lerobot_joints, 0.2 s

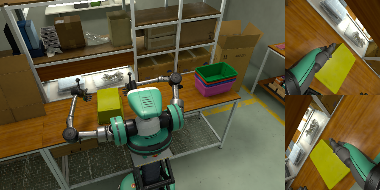R joints 128 24 -93 113 -104 73 5, 489 99 275, 46 77 -43, 45 -62 -64, 0, tips 65 95 80, 23 80 104, 4 84 111, -13 78 106, -32 68 91. L joints 109 86 -79 105 -72 69 -85, 519 311 270, 23 -87 -44, -59 -48 64, 0, tips 64 -96 80, 23 -80 105, 4 -83 111, -13 -78 105, -32 -68 91. Torso joints 217. Base. Camera -893 286 1401, 73 -20 -65, -29 -96 -3
{"right_j1.pos": 127.8, "right_j2.pos": 23.7, "right_j3.pos": -93.4, "right_j4.pos": 112.7, "right_j5.pos": -103.7, "right_j6.pos": 72.7, "right_j7.pos": 5.5, "right_grip.pos": 0, "right_thumb_x.pos": 64.6, "right_thumb_y.pos": 95.3, "right_thumb_z.pos": 79.6, "right_index_x.pos": 23.5, "right_index_y.pos": 79.7, "right_index_z.pos": 104.4, "right_middle_x.pos": 4.4, "right_middle_y.pos": 83.7, "right_middle_z.pos": 110.7, "right_ring_x.pos": -13.0, "right_ring_y.pos": 78.3, "right_ring_z.pos": 105.6, "right_little_x.pos": -32.0, "right_little_y.pos": 68.1, "right_little_z.pos": 91.0, "left_j1.pos": 109.2, "left_j2.pos": 86.0, "left_j3.pos": -78.9, "left_j4.pos": 105.1, "left_j5.pos": -71.9, "left_j6.pos": 69.3, "left_j7.pos": -84.5, "left_grip.pos": 0, "left_thumb_x.pos": 64.1, "left_thumb_y.pos": -96.2, "left_thumb_z.pos": 80.0, "left_index_x.pos": 23.2, "left_index_y.pos": -80.3, "left_index_z.pos": 104.6, "left_middle_x.pos": 4.4, "left_middle_y.pos": -83.5, "left_middle_z.pos": 111.2, "left_ring_x.pos": -13.2, "left_ring_y.pos": -77.7, "left_ring_z.pos": 105.3, "left_little_x.pos": -31.7, "left_little_y.pos": -68.2, "left_little_z.pos": 91.3, "t1.pos": 216.6, "forward.pos": 0.0, "left.pos": 0.0, "turn_left.pos": 0.0}

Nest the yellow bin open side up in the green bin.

{"right_j1.pos": 124.0, "right_j2.pos": 23.8, "right_j3.pos": -97.1, "right_j4.pos": 116.0, "right_j5.pos": -110.5, "right_j6.pos": 70.1, "right_j7.pos": 9.7, "right_grip.pos": 0, "right_thumb_x.pos": 64.6, "right_thumb_y.pos": 95.2, "right_thumb_z.pos": 79.6, "right_index_x.pos": 23.5, "right_index_y.pos": 79.0, "right_index_z.pos": 104.4, "right_middle_x.pos": 4.4, "right_middle_y.pos": 83.3, "right_middle_z.pos": 110.8, "right_ring_x.pos": -13.0, "right_ring_y.pos": 78.0, "right_ring_z.pos": 105.5, "right_little_x.pos": -31.9, "right_little_y.pos": 67.5, "right_little_z.pos": 90.4, "left_j1.pos": 104.2, "left_j2.pos": 89.6, "left_j3.pos": -81.5, "left_j4.pos": 108.9, "left_j5.pos": -73.2, "left_j6.pos": 62.1, "left_j7.pos": -86.2, "left_grip.pos": 0, "left_thumb_x.pos": 64.0, "left_thumb_y.pos": -96.1, "left_thumb_z.pos": 80.1, "left_index_x.pos": 23.1, "left_index_y.pos": -79.8, "left_index_z.pos": 104.5, "left_middle_x.pos": 4.5, "left_middle_y.pos": -83.1, "left_middle_z.pos": 111.2, "left_ring_x.pos": -13.2, "left_ring_y.pos": -77.8, "left_ring_z.pos": 105.3, "left_little_x.pos": -30.9, "left_little_y.pos": -67.5, "left_little_z.pos": 90.5, "t1.pos": 216.6, "forward.pos": 0.0, "left.pos": 0.2, "turn_left.pos": 0.0}
